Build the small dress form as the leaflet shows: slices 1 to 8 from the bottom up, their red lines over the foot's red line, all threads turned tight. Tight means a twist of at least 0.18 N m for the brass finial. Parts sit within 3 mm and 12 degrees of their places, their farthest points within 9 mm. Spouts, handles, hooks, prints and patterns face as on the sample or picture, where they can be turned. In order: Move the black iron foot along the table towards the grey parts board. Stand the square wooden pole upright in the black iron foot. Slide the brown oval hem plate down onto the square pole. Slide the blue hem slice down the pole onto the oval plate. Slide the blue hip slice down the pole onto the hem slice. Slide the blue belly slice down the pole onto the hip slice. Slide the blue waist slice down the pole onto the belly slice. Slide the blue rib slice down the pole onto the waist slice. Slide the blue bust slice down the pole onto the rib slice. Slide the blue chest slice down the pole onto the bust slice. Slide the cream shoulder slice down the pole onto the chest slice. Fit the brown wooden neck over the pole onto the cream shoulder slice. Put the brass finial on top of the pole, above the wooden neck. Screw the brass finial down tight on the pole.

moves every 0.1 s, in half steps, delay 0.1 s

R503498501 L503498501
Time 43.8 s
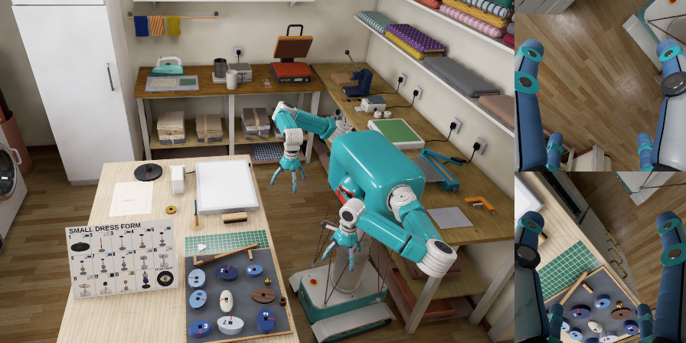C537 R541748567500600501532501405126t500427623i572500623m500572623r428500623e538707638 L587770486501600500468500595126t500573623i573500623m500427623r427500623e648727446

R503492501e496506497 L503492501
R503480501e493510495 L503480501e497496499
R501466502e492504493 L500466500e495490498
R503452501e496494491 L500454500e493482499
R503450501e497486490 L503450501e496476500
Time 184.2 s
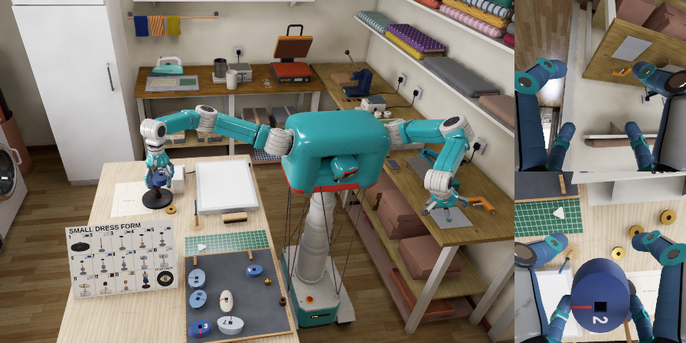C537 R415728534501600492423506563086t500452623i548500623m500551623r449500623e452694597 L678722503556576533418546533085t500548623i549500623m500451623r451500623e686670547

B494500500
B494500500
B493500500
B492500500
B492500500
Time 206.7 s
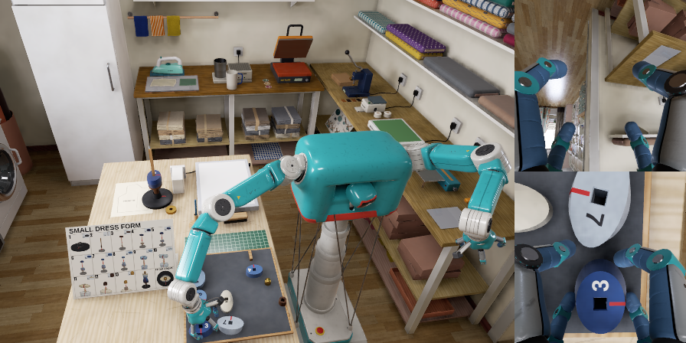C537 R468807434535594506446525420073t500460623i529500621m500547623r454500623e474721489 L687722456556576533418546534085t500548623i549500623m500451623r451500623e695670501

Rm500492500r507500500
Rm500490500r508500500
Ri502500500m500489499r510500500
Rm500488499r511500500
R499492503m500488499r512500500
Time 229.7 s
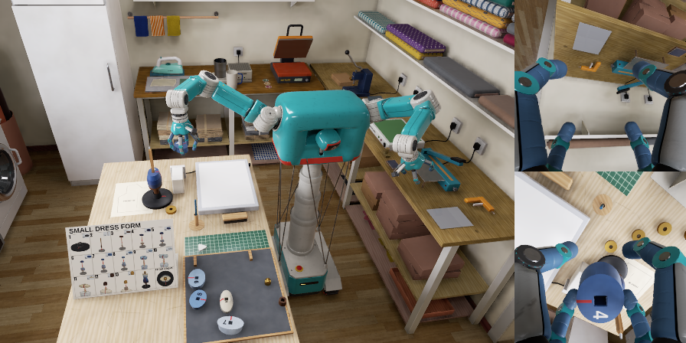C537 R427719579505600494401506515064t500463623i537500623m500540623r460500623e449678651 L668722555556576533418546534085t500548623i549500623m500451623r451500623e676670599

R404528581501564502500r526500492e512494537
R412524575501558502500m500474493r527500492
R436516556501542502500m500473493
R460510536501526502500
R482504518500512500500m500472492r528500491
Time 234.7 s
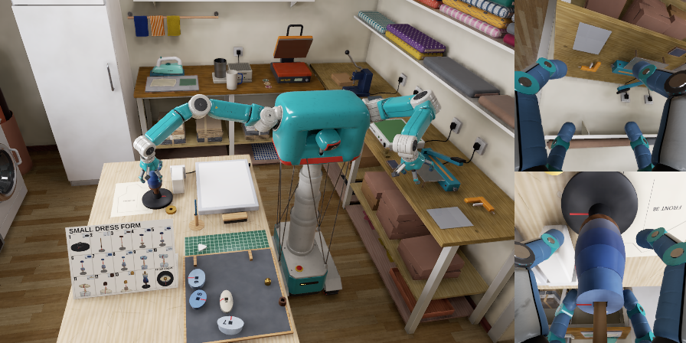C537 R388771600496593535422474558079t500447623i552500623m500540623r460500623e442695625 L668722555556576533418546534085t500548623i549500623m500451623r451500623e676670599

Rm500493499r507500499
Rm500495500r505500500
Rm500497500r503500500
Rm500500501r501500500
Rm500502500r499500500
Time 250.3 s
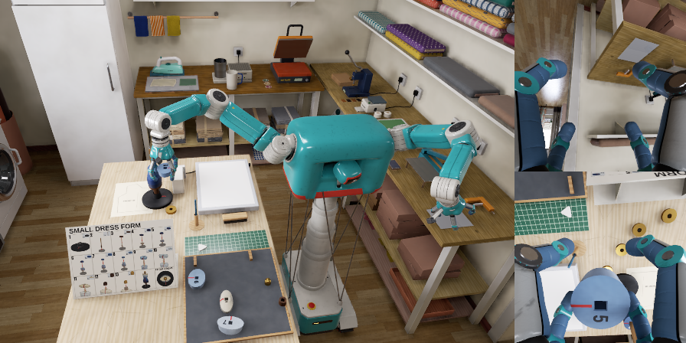C537 R420720534501600492423506563072t500458623i541500623m500544623r457500623e463676595 L680722493556576533418546533085t500548623i549500623m500451623r451500623e688670537

Rm500469493 B498500500
Rm500469492r530500492 B497500500
R499498503 B496500500
Rm500468492r531500492 B495500500
B494500500
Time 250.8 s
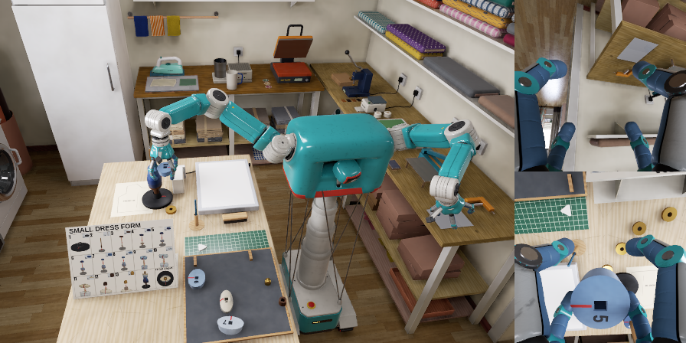C537 R420720536501600492423506563072t500458623i541500623m500544623r457500623e463676597 L680722494556576533418546533085t500548623i549500623m500451623r451500623e687670539

Rm500468491 B494500500
Rm500467491r532500491 B493500500
B492500500
B491500500
Rm500466490r533500491 B490500500
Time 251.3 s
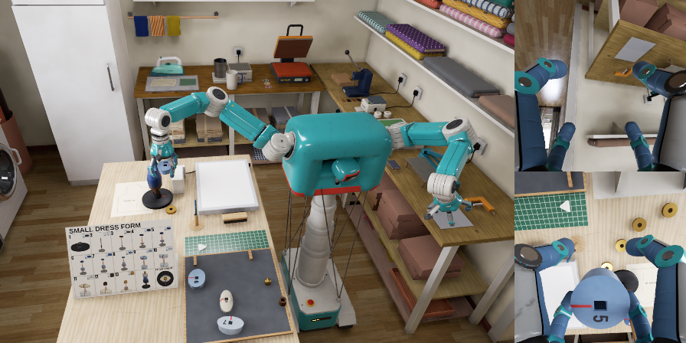C537 R419720540501600492423506563072t500458623i541500623m500544623r457500623e462676601 L679722498556576533418546533085t500548623i549500623m500451623r451500623e687670543

B490500500
Rr533500490 B490500500
Rm500465489r534500490 B489500500
B489500500
Rm500464489 B489500500
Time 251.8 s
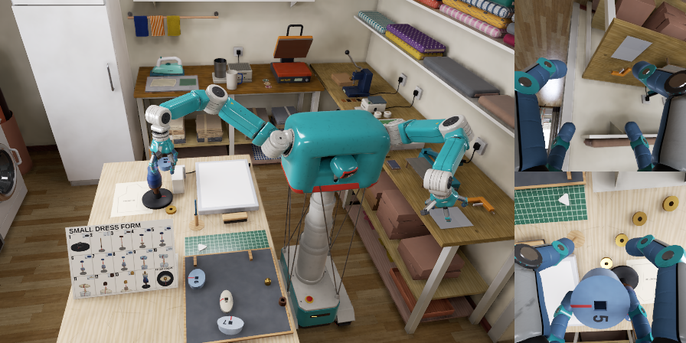C537 R418720545501600492423506563072t500458623i541500623m500544623r457500623e461676606 L678722503556576533418546533085t500548623i549500623m500451623r451500623e686670547

Rr535500490 B489500500
Rr535500489 B489500499
Rm500464488 B490500499
Rm500463488r536500489 B490500499
B490500499
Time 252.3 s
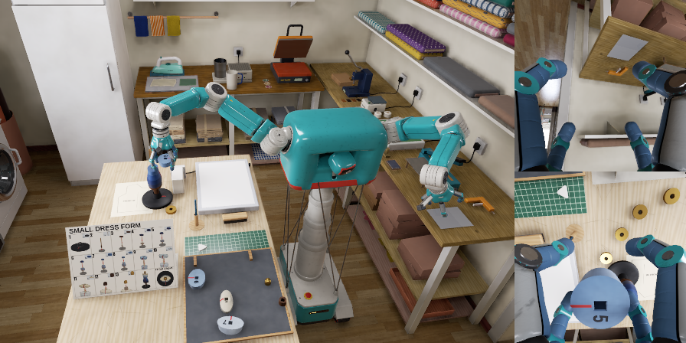C537 R417720551501600492423506563071t500458623i541500623m500543623r457500623e460676612 L677722509556576533418546533085t500548623i549500623m500451623r451500623e685670554

B490500499
Rm500462487r537500488 B491500499
B492500499
B493500499
Rr538500488 B493500499
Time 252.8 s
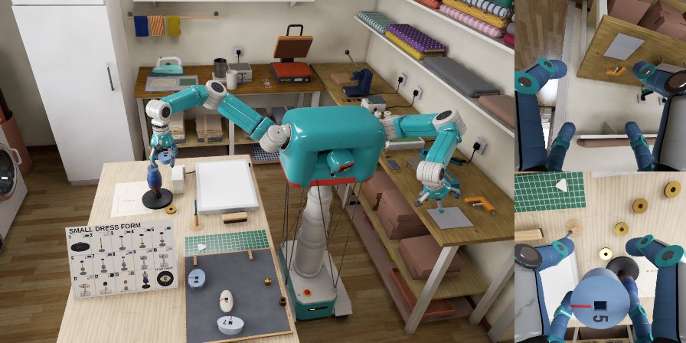C537 R416720556501600492423506563071t500458623i541500623m500543623r457500623e459676617 L676722514556576533418546533085t500548623i549500623m500451623r451500623e684670558

Rr538500487 B494500499
B495500499
B496500499
B497500499
B498500499
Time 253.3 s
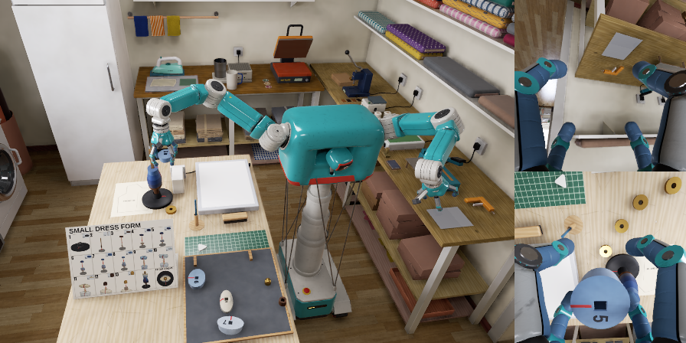C537 R416720558501600492423506563071t500458623i541500623m500543623r457500623e459676619 L676722516556576533418546533085t500548623i549500623m500451623r451500623e683670561

hold
hold
B499500499
B497500499
B496500500
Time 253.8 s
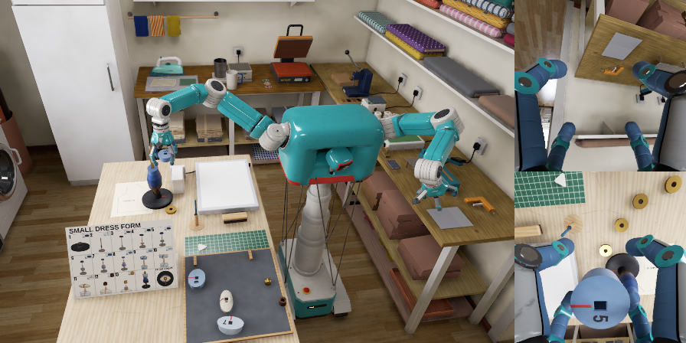C537 R415720559501600492423506563071t500458623i541500623m500543623r457500623e458676621 L675722517556576533418546534085t500548623i549500623m500451623r451500623e683670561

B496500500
B495500500
B494500500
B493500500
B493500500
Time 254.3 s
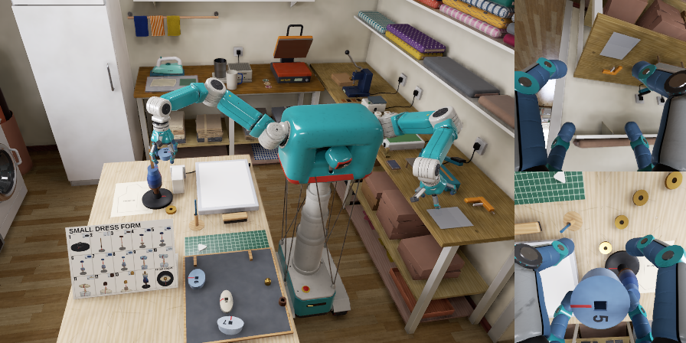C537 R415720562501600492423506563071t500458623i541500623m500543623r457500623e458676623 L675722520556576533418546534085t500548623i549500623m500451623r451500623e683670564

B492500500
B491500500
B490500500
B490500500
B490500500
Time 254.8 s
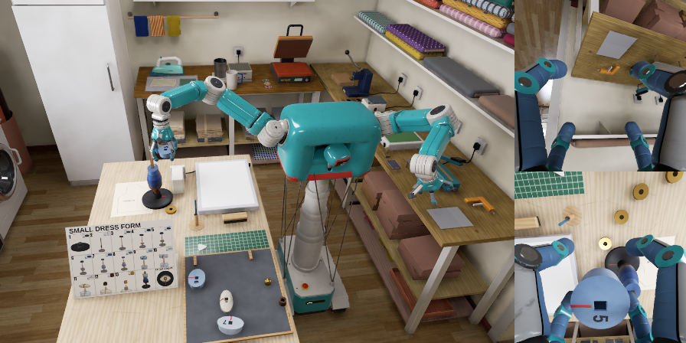C537 R414720567501600492423506563071t500458623i541500623m500543623r457500623e457676628 L674722525556576533418546534085t500548623i549500623m500451623r451500623e682670569

B489500500
B489500500
B489500500
B489500500
B489500500
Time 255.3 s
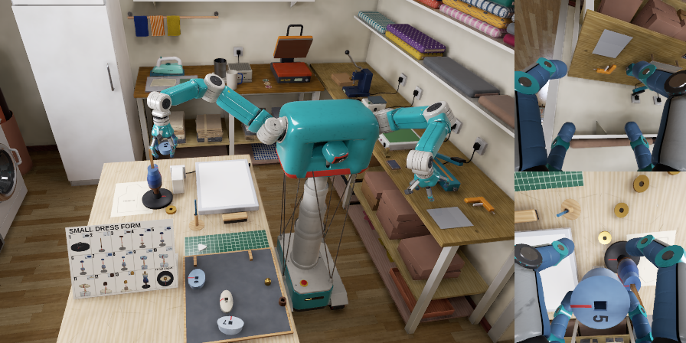C537 R413720573501600492423506563071t500458623i541500623m500543623r457500623e456676634 L673722530556576533418546534085t500548623i549500623m500451623r451500623e681670575

B490500500
B490500500
B490500500
B491500500
B492500500
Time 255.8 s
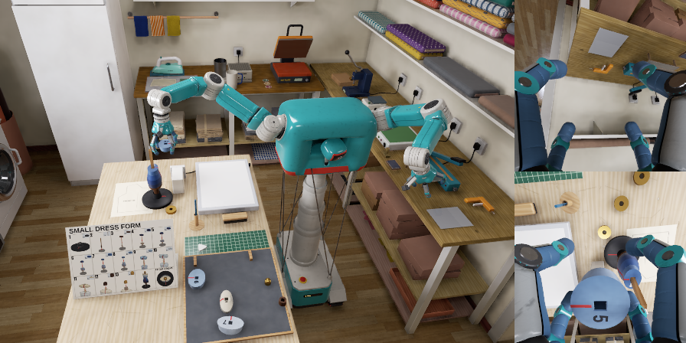C537 R412720578501600492423506563071t500458623i541500623m500543623r457500623e455676639 L672722536556576533418546534085t500548623i549500623m500451623r451500623e680670580

B492500500
B493500500
B494500500
B495500500
B496500500
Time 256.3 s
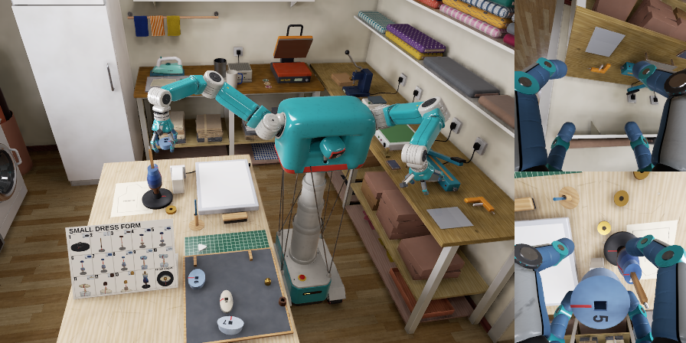C537 R411720581501600492423506563071t500458623i541500623m500543623r457500623e455676643 L671722539556576533418546534085t500548623i549500623m500451623r451500623e679670583

B497500500
B498500500
hold
B499500500
B498500500
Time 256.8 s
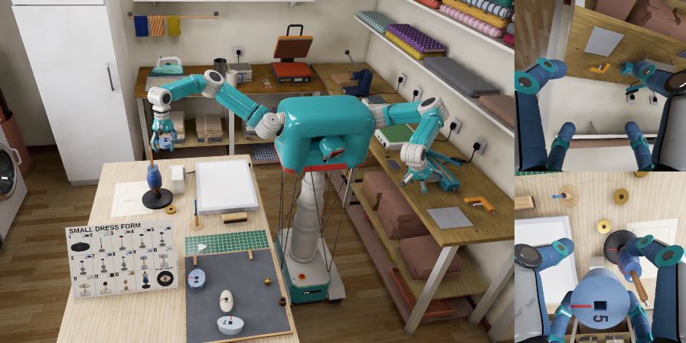C537 R411720582501600492423506563071t500458623i541500623m500543623r457500623e454676644 L671722540556576533418546534085t500548623i549500623m500451623r451500623e679670584

B497500500
B496500500
B495500500
B494500500
B493500500
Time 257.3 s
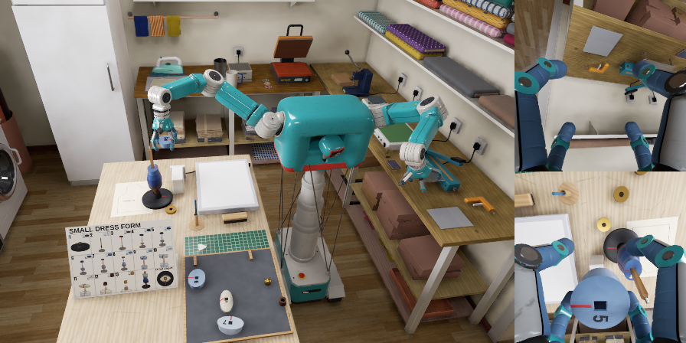C537 R411720584501600492423506563071t500458623i541500623m500543623r457500623e454676645 L671722542556576533418546534085t500548623i549500623m500451623r451500623e679670586

B492500500
B491500500
B490500500
B490500499
B489500499
